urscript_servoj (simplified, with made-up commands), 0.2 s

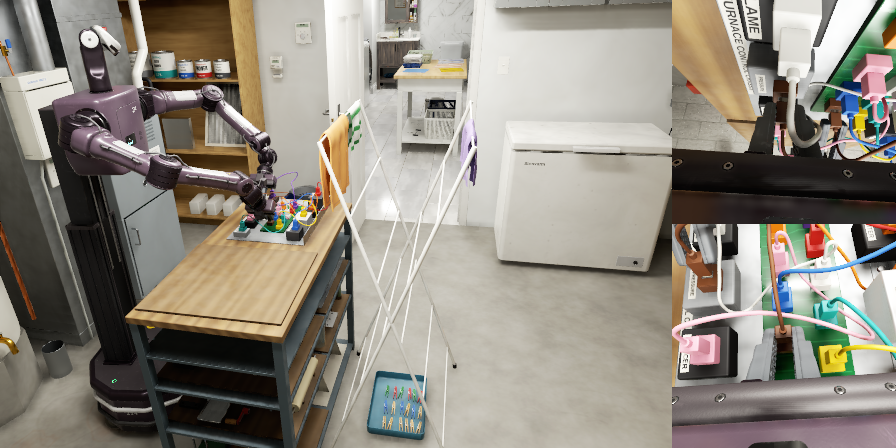R joints 69 13 -99 61 -31 12 -123, 573 112 53, 12 67 -73, 99 -17 0, 15. L joints 88 48 -128 75 -30 47 -148, 510 219 70, -11 -68 -72, 99 -16 0, 15. Torso joints 807. Base. Camera 1001 -1624 848, -8 90 -43, 100 7 -4
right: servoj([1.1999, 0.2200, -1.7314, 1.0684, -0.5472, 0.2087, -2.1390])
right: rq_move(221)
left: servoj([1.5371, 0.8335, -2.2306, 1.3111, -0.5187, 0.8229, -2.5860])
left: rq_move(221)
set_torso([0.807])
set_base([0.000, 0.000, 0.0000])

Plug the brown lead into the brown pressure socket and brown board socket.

right: servoj([1.1935, 0.2173, -1.7339, 1.0613, -0.5430, 0.2102, -2.1431])
right: rq_move(255)
left: servoj([1.5217, 0.8190, -2.2311, 1.2988, -0.5129, 0.8123, -2.5836])
left: rq_move(255)
set_base([0.000, 0.000, 0.0003])
